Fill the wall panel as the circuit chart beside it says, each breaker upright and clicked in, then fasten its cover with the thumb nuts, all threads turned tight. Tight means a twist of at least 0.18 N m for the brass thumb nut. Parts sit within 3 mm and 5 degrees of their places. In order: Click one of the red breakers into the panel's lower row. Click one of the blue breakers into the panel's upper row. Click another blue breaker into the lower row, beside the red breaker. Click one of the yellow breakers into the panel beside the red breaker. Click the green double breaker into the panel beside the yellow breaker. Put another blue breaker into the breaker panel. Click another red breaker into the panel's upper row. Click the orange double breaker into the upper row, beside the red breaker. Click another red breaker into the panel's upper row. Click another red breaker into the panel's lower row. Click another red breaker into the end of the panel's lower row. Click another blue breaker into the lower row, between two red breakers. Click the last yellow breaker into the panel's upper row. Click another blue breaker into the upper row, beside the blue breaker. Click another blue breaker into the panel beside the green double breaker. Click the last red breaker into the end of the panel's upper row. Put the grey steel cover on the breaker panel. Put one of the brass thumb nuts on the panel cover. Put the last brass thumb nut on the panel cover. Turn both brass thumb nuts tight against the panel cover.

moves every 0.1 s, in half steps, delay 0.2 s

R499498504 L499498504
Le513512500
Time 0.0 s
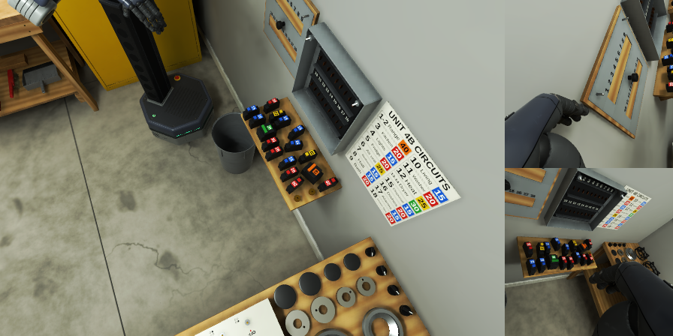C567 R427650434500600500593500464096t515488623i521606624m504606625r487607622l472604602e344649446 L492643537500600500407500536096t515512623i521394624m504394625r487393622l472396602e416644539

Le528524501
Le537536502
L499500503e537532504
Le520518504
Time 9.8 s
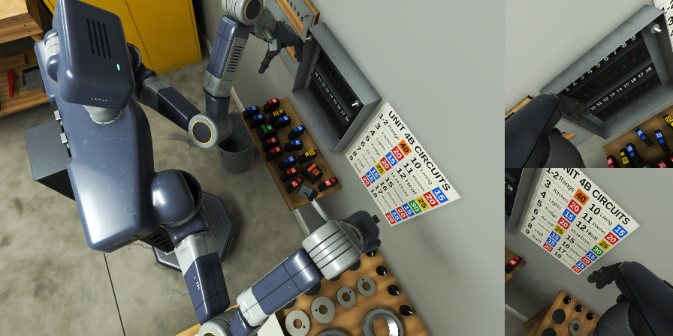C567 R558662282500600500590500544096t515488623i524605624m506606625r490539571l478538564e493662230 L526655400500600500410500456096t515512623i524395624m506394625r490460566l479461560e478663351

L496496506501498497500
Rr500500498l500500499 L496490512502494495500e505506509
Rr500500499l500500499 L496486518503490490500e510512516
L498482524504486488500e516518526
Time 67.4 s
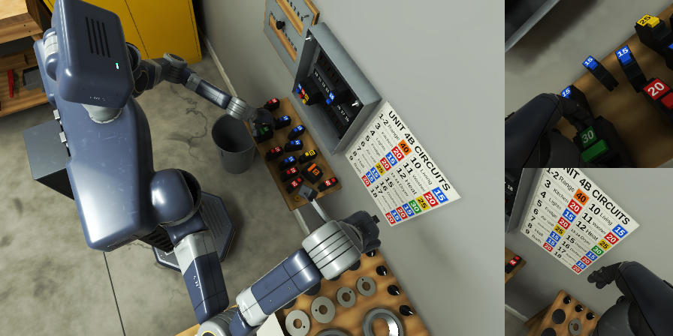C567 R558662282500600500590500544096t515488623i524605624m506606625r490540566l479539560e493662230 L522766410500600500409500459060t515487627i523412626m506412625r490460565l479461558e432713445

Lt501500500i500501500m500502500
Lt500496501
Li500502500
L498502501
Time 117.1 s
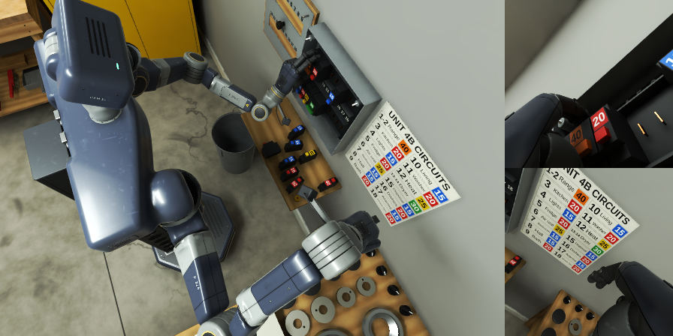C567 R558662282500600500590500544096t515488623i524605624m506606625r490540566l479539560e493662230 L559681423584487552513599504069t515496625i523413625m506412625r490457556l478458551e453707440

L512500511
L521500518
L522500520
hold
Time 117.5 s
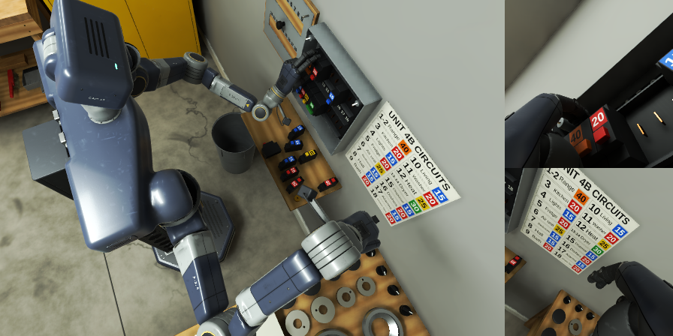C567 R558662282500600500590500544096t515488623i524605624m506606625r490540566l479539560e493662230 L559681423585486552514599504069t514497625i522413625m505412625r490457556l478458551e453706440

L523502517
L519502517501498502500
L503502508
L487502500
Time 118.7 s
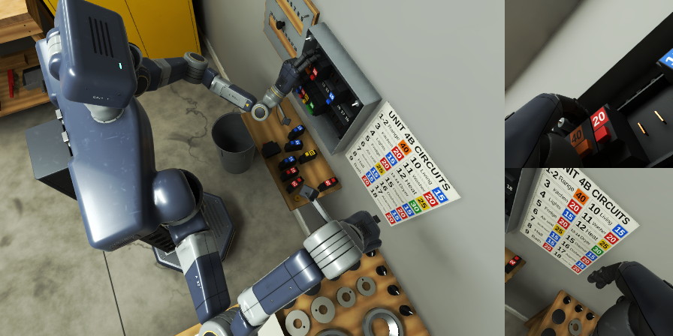C567 R559663282500600500590500544096t515488623i524605624m506606625r490540566l479539560e493662230 L559681423584486552513599505069t515496625i523413625m506412625r490457556l478458551e452707440

hold
hold
L486498496500500500500
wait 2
L489498498t501463495i499517499m500516497
L491498499t499500500i500500501m500501500
Lt500502500i500499500m500499500
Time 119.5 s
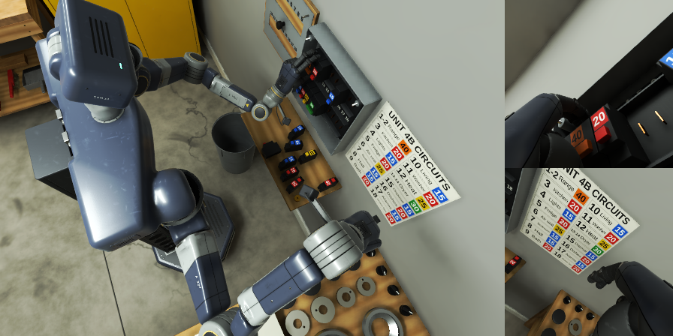C567 R559663282500600500590500544096t515488623i524605624m506606625r490540566l479539560e493662229 L559681423584486552513599505069t515496625i523413625m506412625r490457556l478458551e452707440

L489500498t500502500i500497500m500497500
L478500493t500502500i500496499m500496500e493500505
L466500487t500507500i500488500m500489500r500501502l500501502
L447502480499500503500t500511498i500487500m500484500r501503503l500502504
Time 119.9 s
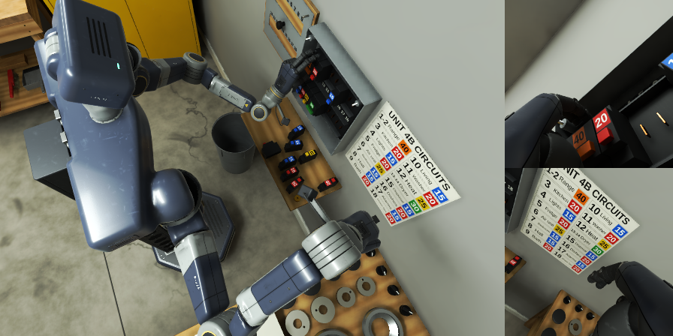C567 R558662282500600500590500544096t515488623i524605624m506606625r490540566l479539560e493662230 L557681423584486552514599505075t515500625i523410625m506410625r490457556l478458551e452707440

L433506479496500506500m500487500r500502506l500501503
L434514487492498513500i500494499r500501504l501502503
R494500502 L443524501486498522500t500503499l501502503
R498512511499502498500 L451530511482498527500r500500502e445518506
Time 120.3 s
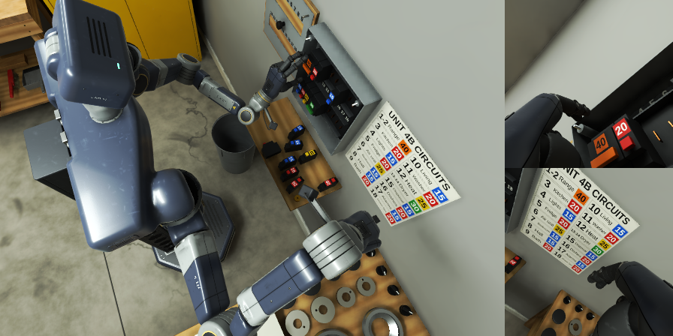C567 R558662282500600500590500544096t515488623i524605624m506606625r490540566l479539560e493662230 L546682418585490552510599502096t515510623i523396625m506394625r490460560l478460555e445710442

R503528522501506496500 L457532515481498532500t500501500r500500502l501500502
R507552538502510495500 L457534515481498532500r500500502
R509572550504514492500 L457534515480496533500r500500502l500500501
R510580558503514490500 L459534516480496533500r500500502l500500501
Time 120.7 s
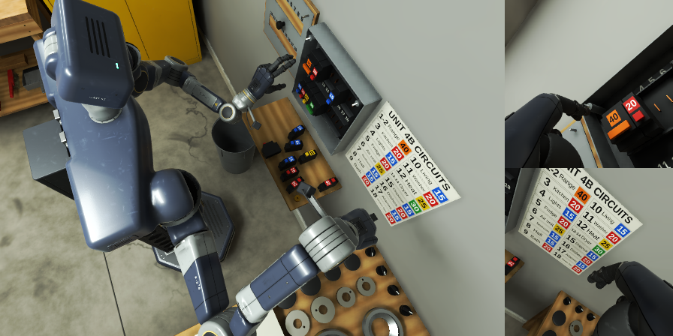C567 R559667285502600501591498541096t515488623i524605624m506606625r490540566l479539560e493664230 L536690421583516554488599489096t515512623i523396625m506394625r490460563l479462557e432715443

R510582558503514490500e508542510 L459534516481498532500r500500502l500500501
R510582558503516490500e510538511 L457534517481498532500l500499501e463502504
R508582559502516489500 L457534517480496533500e470500504
R510582560502516489500 L457534517480496533500e473500503
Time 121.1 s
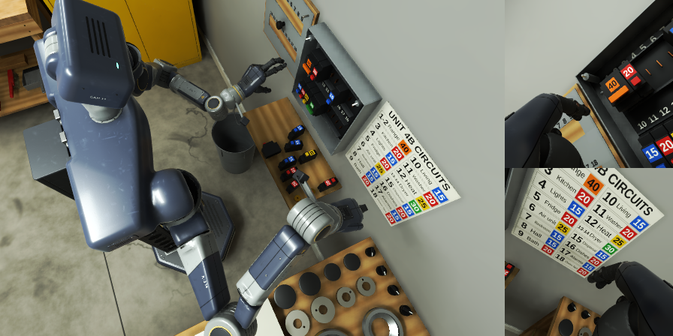C567 R562685297508600502595492531096t515488623i524605624m506606625r490540566l479539560e494674231 L527699424574543551465590475096t515512623i523396625m506394625r490460565l479461559e422718443

R511582557503514490500 L459534516481496532500e475500502
R511582557503508490500 L460536518481498532500e475494507
R510582558503502490500 L462534519480500533500
R509582556503496490500 L462534519480504533500
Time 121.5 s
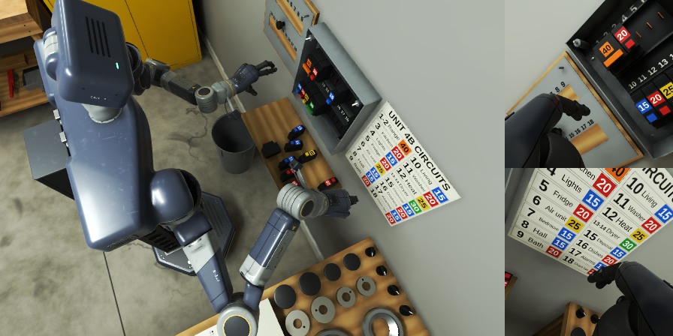C567 R566704311515599503597484520096t515488623i524605624m506606625r490540566l479539560e499684236 L517708427560567544445574461096t515512623i523396625m506394625r490460566l478461559e415718443

R511582556503490490500 L464536519481506532500
R511582556502486489500e495550527 L465536521481506532500
R513584555502486489500e495544527 L467536520480508533500
R513584555503486490500 L466536518479508531500
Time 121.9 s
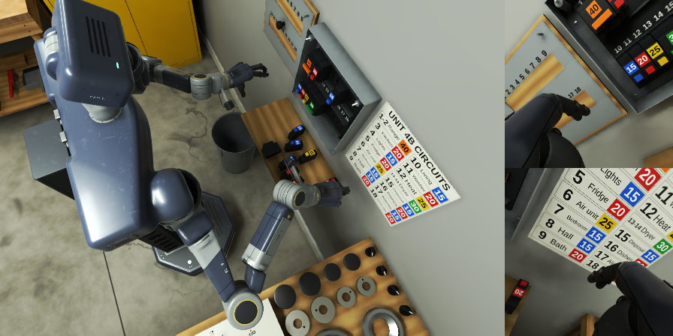C567 R569723324522597507594477524096t515488623i524605624m506606625r490540566l479539560e500697243 L509717431542585532428552454096t515512623i523396625m506394625r490460566l478461559e409715446

R511584556503486490500 L467536520481506532500
R512582553503486490500 L467538520481506532500e486470522
R511576551503486490500 L469538519480508533500e486468522
R509558537502490493500 L469536519480508533500e489472518
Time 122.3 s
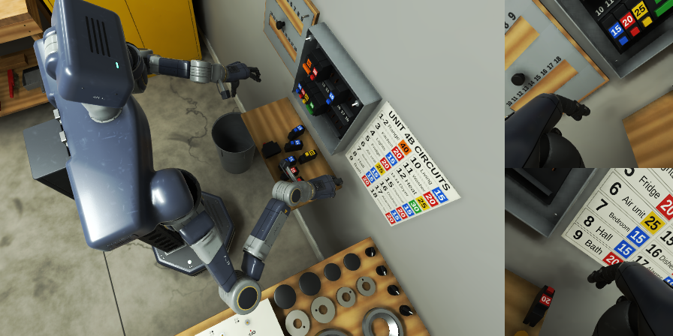C567 R572742336528595511589470534096t515488623i524605624m506606625r490540566l479539560e499707250 L501725435521596516416526452096t515512623i523396625m506394625r490460566l478461559e403710449

R506538523501494496500 L468536517479506531500e493476515
R503518509 L466538518481506530500
L468536517483506529500
L477528512487506524500
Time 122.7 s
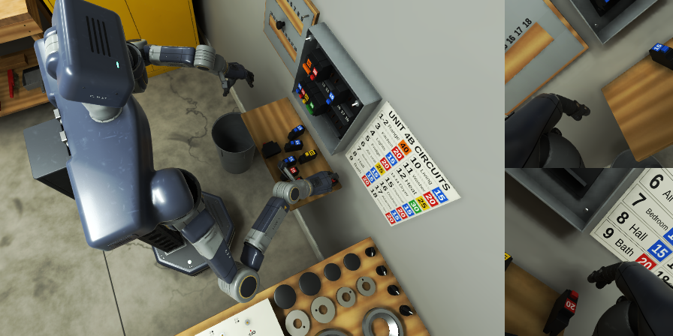C567 R574753344531594514585466540096t515488623i524605624m506606625r490540566l479539560e498714256 L494734439497600500411498455096t515512623i523396625m506394625r490460566l478461559e400704453

L486518507491504516500
L491508503
hold
R497498499 L497498497500500500500
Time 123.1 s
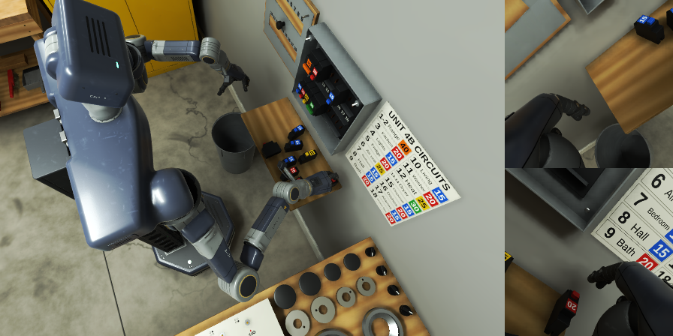C567 R574754344531594514585466540096t515488623i524605624m506606625r490540566l479539560e498714257 L489740442482598492411480460096t515512623i523396625m506394625r490460566l478461559e400701455

hold
hold
L500500500
hold
R499498496
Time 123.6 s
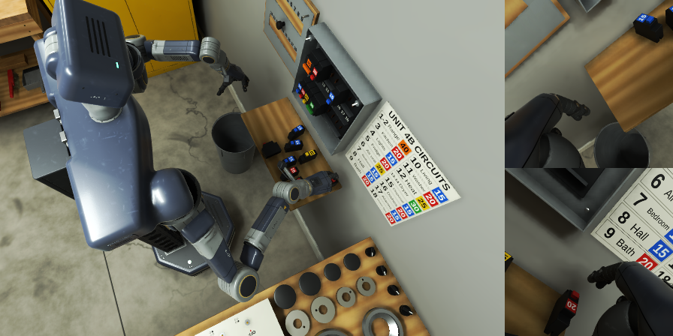C567 R574753344531594514585466540096t515488623i524605624m506606625r490540566l479539560e498714257 L489740442481598492411480460096t515512623i523396625m506394625r490460566l478461559e400701455

hold
R497498499
hold
hold
R531524517501500502500t500508501i500489501m500492500
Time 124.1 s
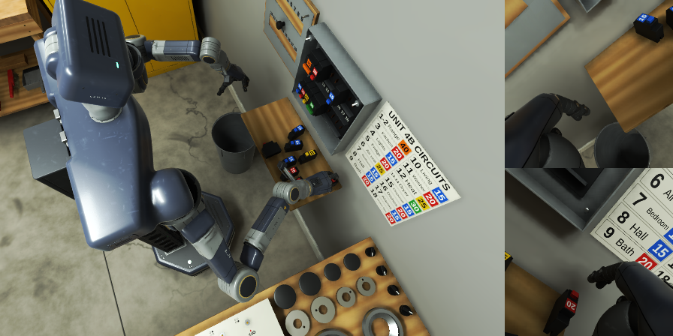C567 R574753344531594514585466540096t515488623i524605624m506606625r490540566l479539560e497714257 L489740442481598492411480460096t515512623i523396625m506394625r490460566l478461559e400701455

R562552531496500508500t500512501i500485501m500488500e563486548
R566566532486500528500t500512501i500486500m500488500e602452562
R562562527478500546500t500512500i500490500m500488500e605444582
R541544520482500540500t500505500i500495500m500490500e567470578
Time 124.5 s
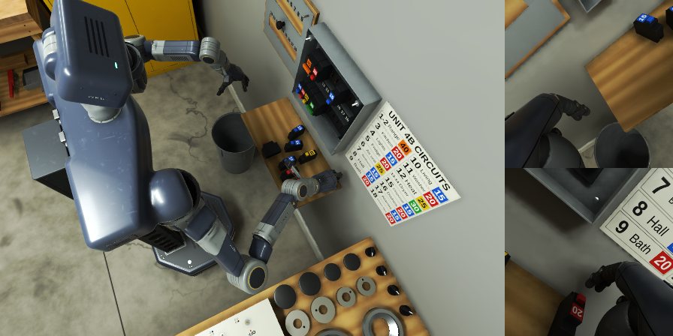C567 R582761348525596512587472540083t515497624i524593626m506597625r490540566l479539560e504713262 L489740442482598492411480460096t515512623i523396625m506394625r490460566l478461559e400701455

R512528511491500522500t500506500i500496500m500495500e525498548
R497520499497500510500i500497500e505506521
Rt500513500i500495500m500497499r500500498l500500499
R501508497499500503500i499493500m500495499l500500498
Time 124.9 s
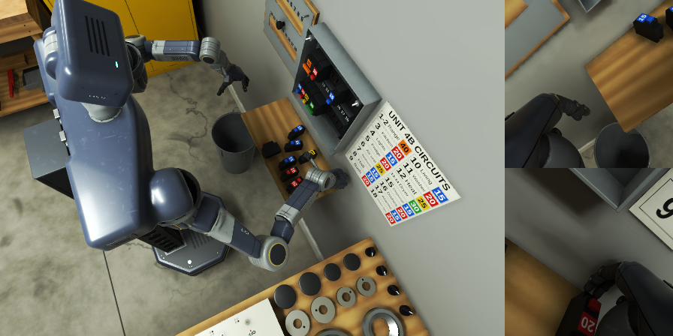C567 R588769351502600501591497542072t515501624i524588625m506588625r490540566l479539560e518706275 L488740442482598492411480460096t515512623i523396625m506394625r490460566l478461559e400701455

R499504498t501514500m500495499r500500497
Rt501515500i499492500l500500498
R499498498501500497500t501516500m500494499r500501498
R497488497504500492500t501518500i500491500l500500498
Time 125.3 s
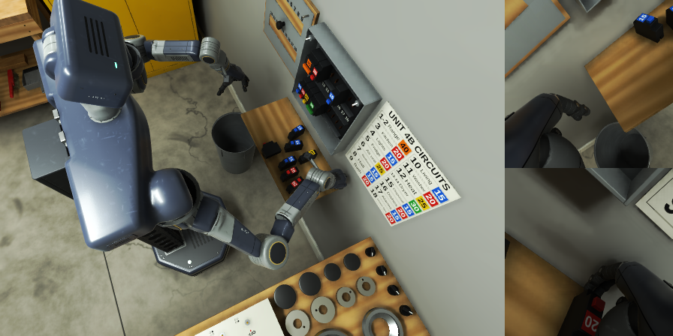C567 R588771352501600501591499542070t515502624i524588625m506588625r490540564l479539558e519707276 L489740442482598492411480460096t515512623i523396625m506394625r490460566l478461559e400701455

R489476493507500483500
R480466490512500473500t501520500i499490500m500492499
R472462486515500469500
R465460485514500472500t502522499i499489500m500491499r500500499
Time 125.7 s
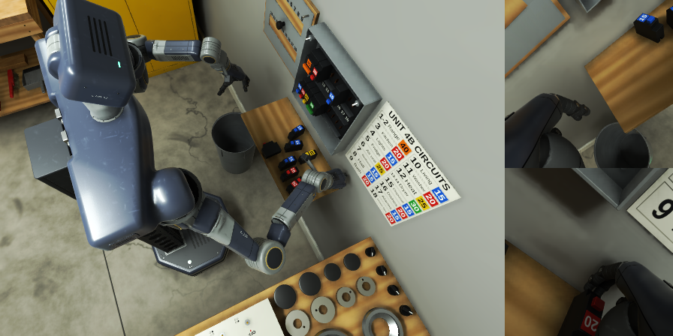C567 R588768351511599505590488542070t515503624i524588625m506588625r490541562l478540556e516709273 L489740442481598492411480460096t515512623i523396625m506394625r490460566l478461559e400701455

R455456480509500478500e436532467
R445454477504498486500t502524499i499487500m500489499
R446458479490492491500t501525499
R450464484472486493500t501527498i499486499m500488498
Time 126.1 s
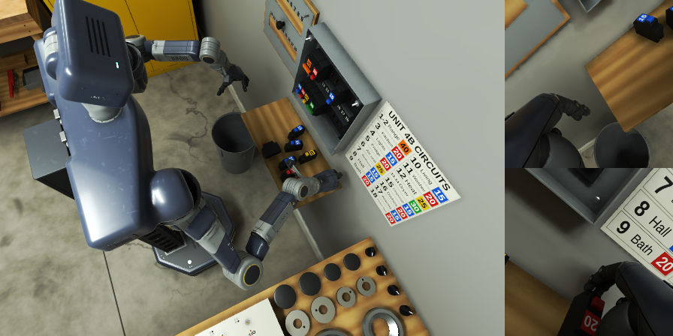C567 R580758348530595513586468540070t515503624i524588625m506588625r490541562l478539556e500718265 L489740442482598492411480460096t515512623i523396625m506394625r490460566l478461559e400701455

R456470490455478492500
R462476494444472492500t502529497i499485499m500487498r499500499l500501499
R465476495440468491500e574436500
R467472497438468492500t502531497i499484500m500486498e577430509
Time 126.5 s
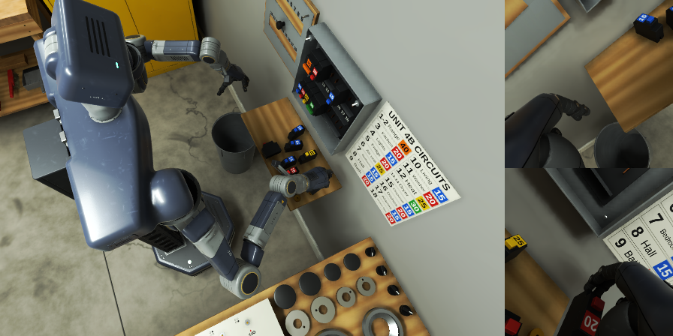C567 R570751344536593494577474558069t515503624i524588625m506588625r490541562l478539556e499715259 L489740442481598492411480460096t515512623i523396625m506394625r490460566l478461559e400701455

R465466497441466495500t502532497e573430521
R464464500442464497500t501534496i499483499m499485498e569430527
R467462503444462496500e564430537
R469458509444460496500t502536495i498481498m499484497r500501499
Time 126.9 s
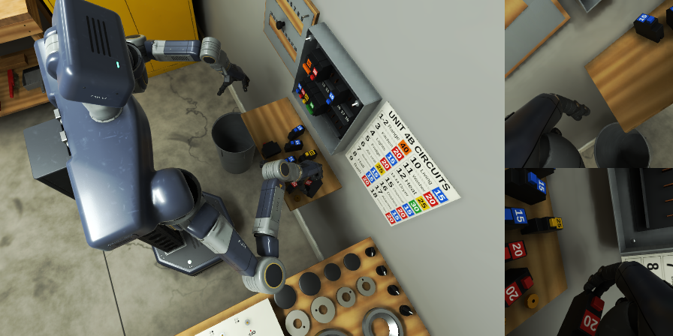C567 R563744342546581464558503581069t515503624i524588625m506588625r490541561l478540555e514701260 L489740442481598492411480460096t515512623i523396625m506394625r490460566l478461559e400701455

R470454512446460496500
R472450518448458497500t502538494m500483497l501500499
R476448523450454496500t502539494i499480499m500482497
R479446531451452494500t502540494i499479499r500500499
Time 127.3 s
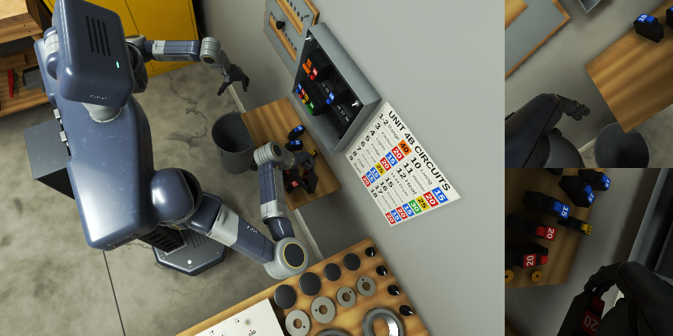C567 R557734344562560450532538587069t515504624i523588625m506588625r490542560l478540555e527686269 L489740442481598492411480460096t515512623i523396625m506394625r490460566l478461559e400701455

R480442539455452492500t502541493i499478498m500481496e529430558
R482440545457450492500t503542492m500480496e521428560
R484438550458448489500
R487436555459448487500t503544491i498477497m499479496
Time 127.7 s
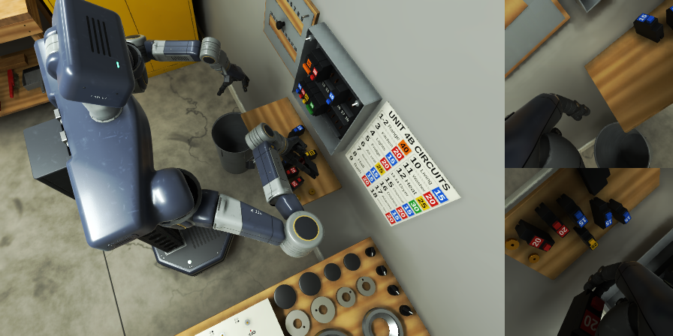C567 R554721352582540459504567574069t515504624i524588625m506588625r490542559l479540554e535671281 L489740442481598492411480460096t515512623i523396625m506394625r490460566l478461559e400701455

R487434562461448484500t503545491i498476498l500500499
R486432564462446482500t503546490i498475497m499478495
R485430567463446479500
R484430569463448479500t503548489i498474497m500477495r500501499e487438549
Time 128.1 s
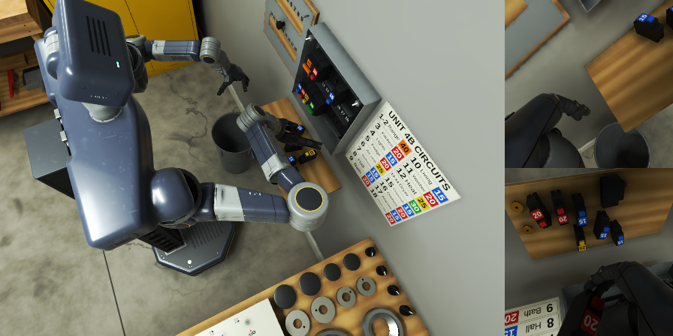C567 R551706366597521486488587548069t515504624i524588625m506588625r490542559l478540554e536656294 L489740442481598492411480460096t515512623i523396625m506394625r490460566l478461559e400701455

R483430572464450476500t504549489i498473497m499476495e483438548
R480430570464452475500t504550488
R490440563469458477500t504551487i498472496m499475494
R504454554477468483500t504552486e496496518
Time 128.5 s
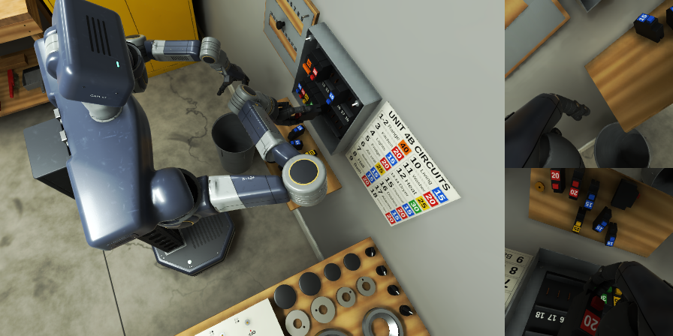C567 R548690384597505522491598517068t515504624i524588625m506588625r490542559l478540553e534643305 L489740442481598492411480460096t515512623i523396625m506394625r490460566l478461559e400701455

R517472536486480490500e503516509
R523490517494492496500t504554485i498470496m500474494r500500499l500501499
R517498505
R506498498t505556483i498469495m499472493
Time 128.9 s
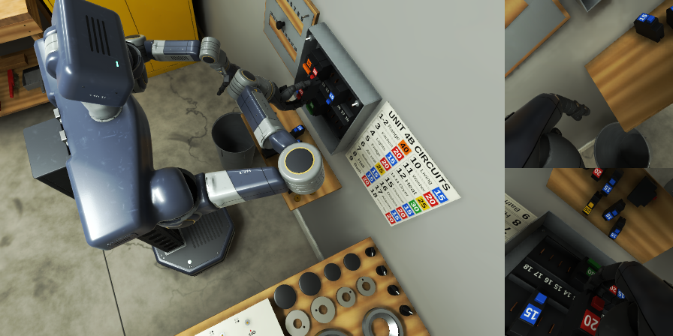C567 R549682396591500541500600500068t515505624i524588625m506588625r490542558l478540553e532639310 L489740442482598492411480460096t515512623i523396625m506394625r490460566l478461559e400701455

hold
Rt505558482i497468495m499471493
hold
Rt506559480i497467494m500470492r500500499
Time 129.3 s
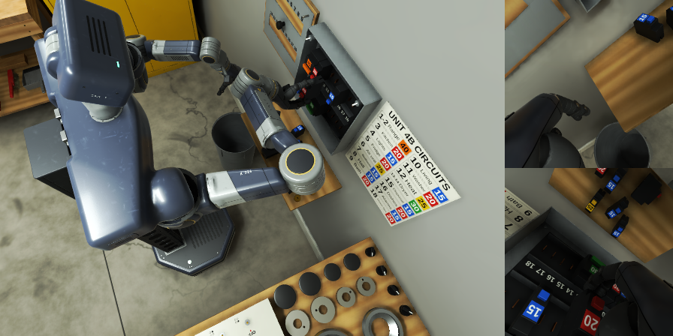C567 R551682396591499541501600500068t515505624i524588625m506588625r490542558l478541552e532640310 L489740442482598492411480460096t515512623i523396625m506394625r490460566l478461559e400701455

hold
R498500494t506561479i497466494m499469492
hold
Rt506562477i497465493m499468491r500501499l501500499
Rt506563477i498464493
Rt506564476m500467491
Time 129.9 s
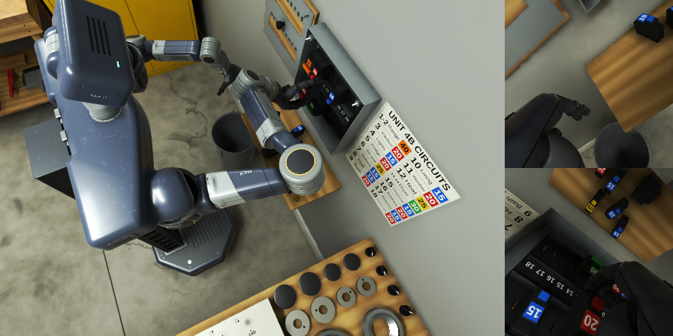C567 R551682396591499541501600500068t515505624i523588625m505588625r490542557l478541552e532640310 L489740442481598492411480460096t515512623i523396625m506394625r490460566l478461559e400701455

R501498497498500501500t507565475i498463493
R511498500494502500500
R523498505494504500500
R536498513496502499500
R545498518
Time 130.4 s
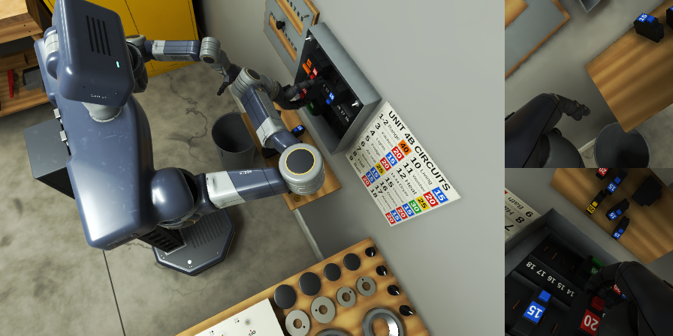C567 R552682396591501541500600498068t515505624i523588625m506588625r490543556l479541551e532640311 L489740442482598492411480460096t515512623i523396625m506394625r490460566l478461559e400701455

R546498518
R544500517
R536498513
R527498510
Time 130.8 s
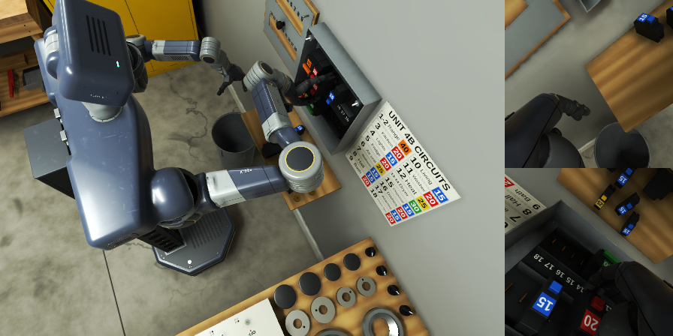C567 R561682400592501540500600496068t515505624i523588625m506588625r490543556l479541551e532642312 L489740442482598492411480460096t515512623i523396625m506394625r490460566l478461559e400701455

R514498504
hold
hold
R520500504
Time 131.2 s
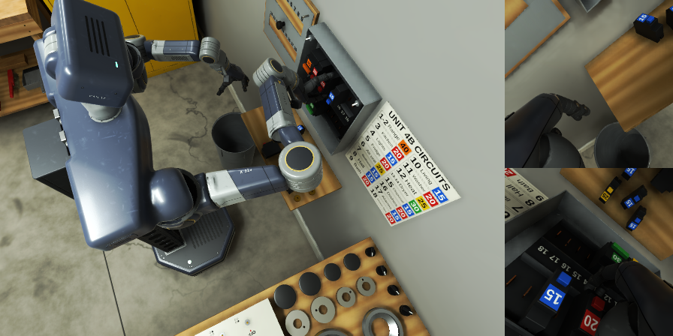C567 R566682403592501540500600496068t516505625i523588625m506587625r490543556l479541551e533643313 L488740442482598492411480460096t515512623i523396625m506394625r490460566l478461559e400701455

R530498507e499502504
R530498507t506567474m500468491l500501500e499498503
R530498508
R532498508
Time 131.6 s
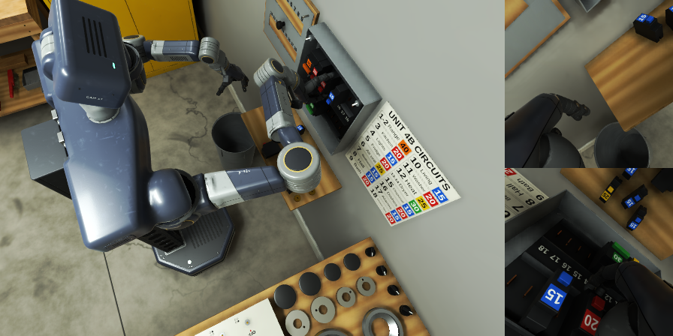C567 R567682403592501540500600496068t516505624i524588625m506588625r490543556l479541551e532643314 L488739441482598492411480460096t515512623i523396625m506394625r490460566l478461559e400701455

R528498507
R510498499
R491498493
R489498491
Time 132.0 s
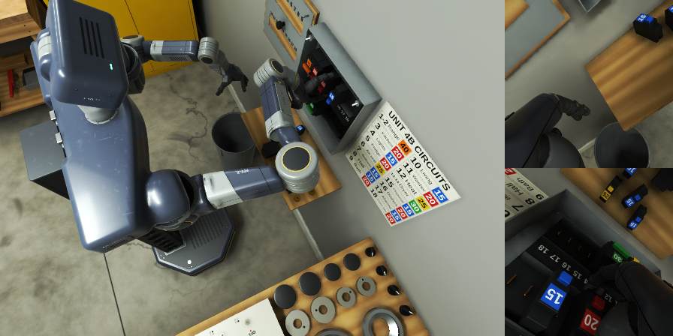C567 R567682403592501540501600496068t516505624i524588625m506588625r490543556l478542551e532643314 L488739441482598492411480460096t515512623i523396625m506394625r490460566l478461559e400701455

R489498491
hold
hold
hold
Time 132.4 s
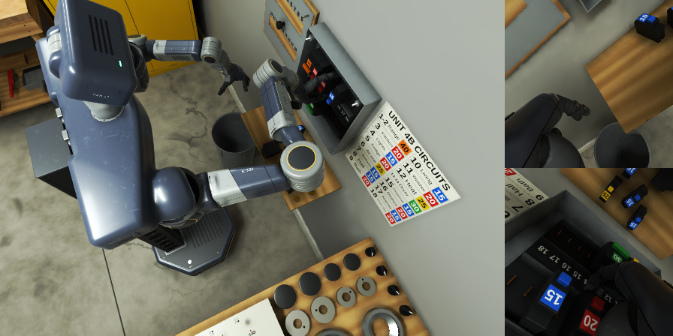C567 R567682403592501540501600496068t516505624i524587625m506587625r490543556l478542551e533642313 L489740442481598492411480460096t515512623i523396625m506394625r490460566l478461559e400701455

R489498493
hold
hold
R489498493500500500500
hold
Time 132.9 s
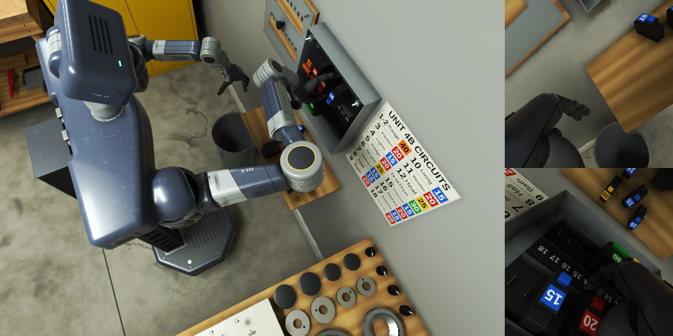C567 R567682403592501540501600496068t516505624i524588625m506587625r490543556l478542551e532642313 L489740442481598492411480460096t515512623i523396625m506394625r490460566l478461559e400701455

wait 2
R492498494t502538494i499481499m500483497
Rt500501500i500500501m500499500
Rt500498500i500501500m500501500
R491500493t500497500i500502500m500502500
R482500489t500497500i500503500m500503500
R469500483t500493499i500507500m500507500r500499502l500499501
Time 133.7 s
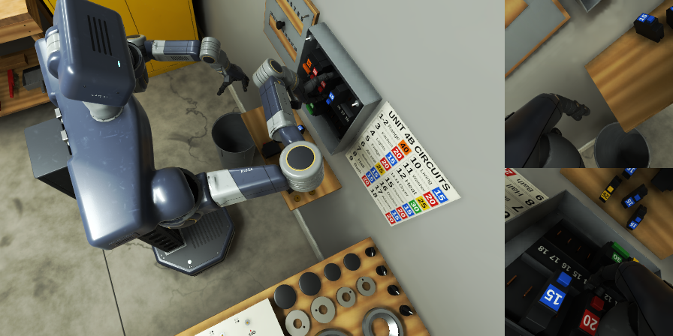C567 R566682403592501540501600496072t516503624i524590626m506589626r490543556l478542551e532643313 L489740442482598492411480460096t515512623i523396625m506394625r490460566l478461559e400701455

R453504470503504501500t500488498i500513499m500515500r500500504l501498505
R445512458508508506500t500485498i500513499m500514500r500499505l500499503e501494485
R451528443517518511500t500491499r500499503l500498505
R464544432525530517500r500497504l500499504
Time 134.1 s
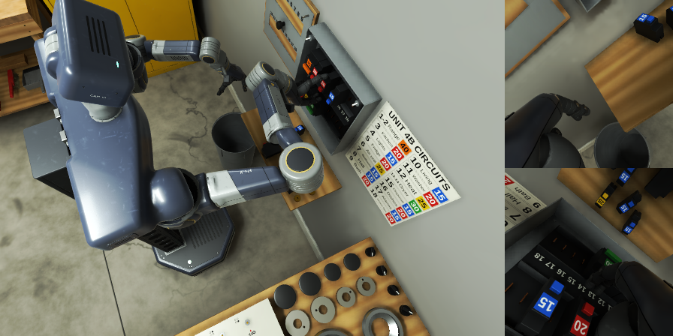C567 R560682399592501539500600497087t516495624i524597626m506597626r490542558l478541552e533642312 L489740442482598492411480460096t515512623i523396625m506394625r490460566l478461559e400701455

R474556426531536521500t500501501
R482562424533540522500r500498503l501499502
R487566426536544524500r500500502l501500501
R490568429538546523500l501500501
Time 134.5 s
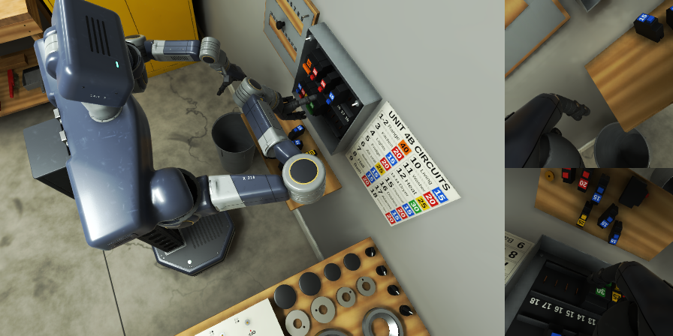C567 R551692385598507521490598515096t516486622i524604625m506606626r490540563l478539558e535647306 L489740442482598492411480460096t515512623i523396625m506394625r490460566l478461559e400701455

R491568431538548523500r500501501l500500501e504558452
R492568435537548521500r500501501
R492566439539548520500
R493566443541548520500
